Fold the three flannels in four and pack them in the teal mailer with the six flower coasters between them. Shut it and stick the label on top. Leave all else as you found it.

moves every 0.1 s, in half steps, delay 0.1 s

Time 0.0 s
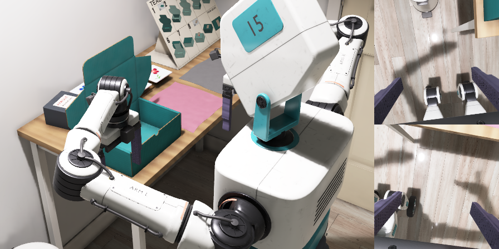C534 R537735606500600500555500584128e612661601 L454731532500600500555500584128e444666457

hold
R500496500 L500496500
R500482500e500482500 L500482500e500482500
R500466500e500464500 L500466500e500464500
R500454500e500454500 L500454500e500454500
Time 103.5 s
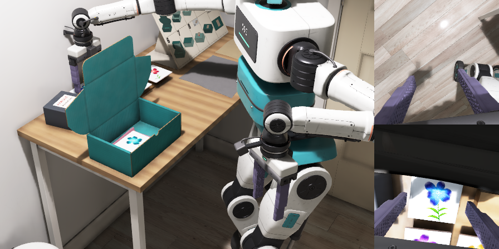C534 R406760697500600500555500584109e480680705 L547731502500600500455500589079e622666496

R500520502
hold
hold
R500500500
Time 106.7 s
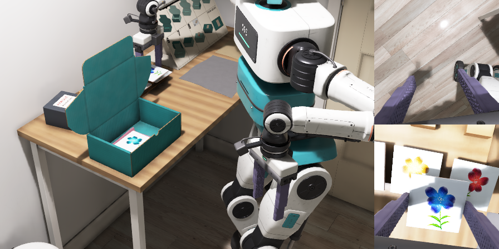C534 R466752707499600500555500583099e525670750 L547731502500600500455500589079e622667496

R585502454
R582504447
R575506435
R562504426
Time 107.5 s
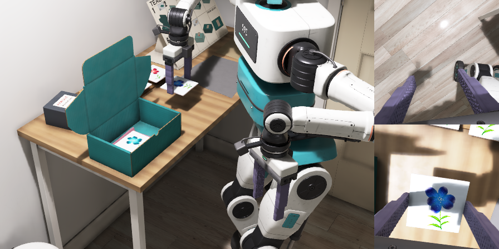C534 R491750679500600500555500583099e522671749 L547731502500600500455500589079e622667496

R465454420
R461458421
R454472422
R450486423
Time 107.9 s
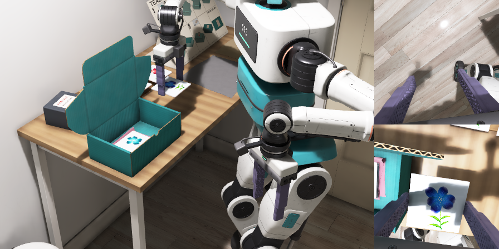C534 R483741662500600500555500583099e502673737 L547731502500600500455500589079e622666496

R448496422
R450498425
R451498427e452496431
R451498429
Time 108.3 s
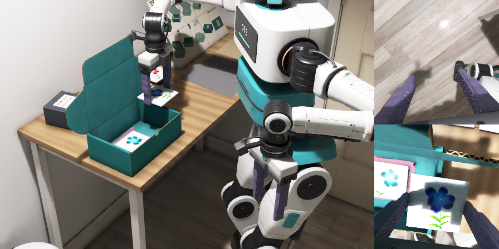C534 R471740643501600500555499583099e485675716 L547731502500600500455500589079e622666496

R452502431
R456508434
R457512439
R460516442
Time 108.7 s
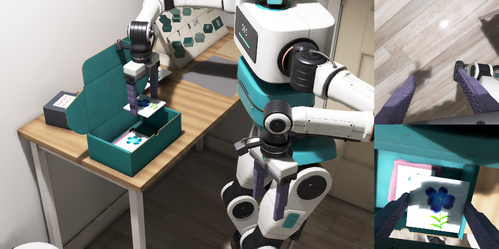C534 R461741628501600500555499583099e478675701 L547731502500600500455500589079e622667496

R464522451
R472530461
R483540476
R493550488
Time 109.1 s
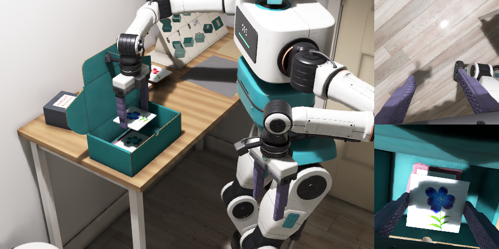C534 R455748619500600500555500583099e476678691 L547731502500600500455500589079e622667496

R497552497
R498548500
R498540500
R502534500
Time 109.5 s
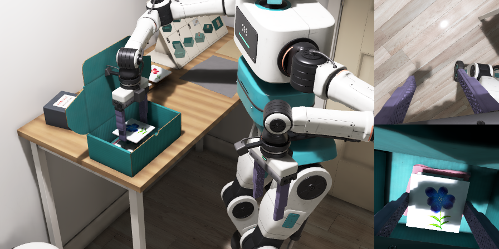C534 R454759619500600500555500583099e476683690 L547731502500600500455500589079e622667496

R500520498
hold
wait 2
R500500502
R501506502
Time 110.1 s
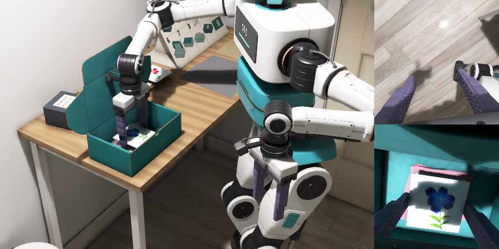C534 R454761619500600500555500583099e477685690 L547731502500600500455500589079e622667496

R502510500
R502510499
R500508498
R500508500
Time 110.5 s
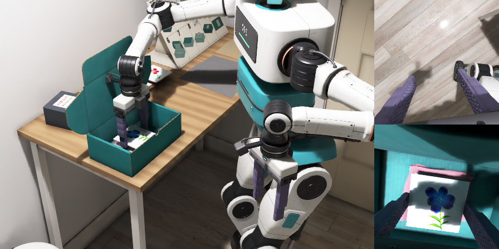C534 R455763619500600500555500583099e477686690 L547731502500600500455500589079e622667496

R500510500
R502510500
R502508500
R502508500
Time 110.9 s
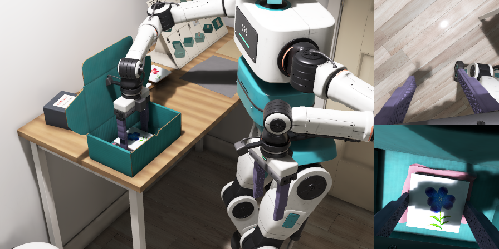C534 R455765619500600500555500583099e477687690 L547731502500600500455500589079e622667496

R502510500
R502510500
R500506500
R500504500
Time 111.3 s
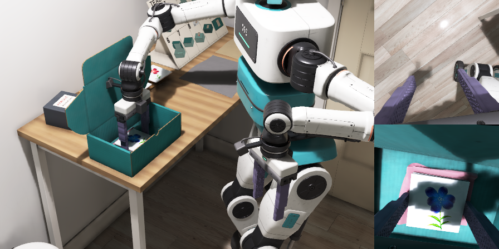C534 R455767619500600500555500583099e477688690 L547731502500600500455500589079e622667496

hold
R500500500
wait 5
R498500500500500500510
hold
hold
hold
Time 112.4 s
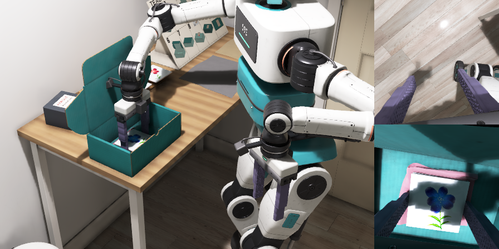C534 R455767619500600500555500583109e477688690 L547731502500600500455500589079e622667496

hold
hold
R500480500
R502458500
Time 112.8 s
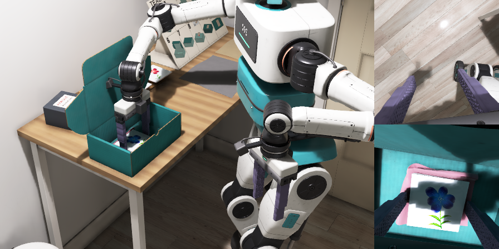C534 R455767619500600500555500583109e477688690 L547731502500600500455500589079e622667496

R502440500500498500500
R502430500
R507426504
R513430507
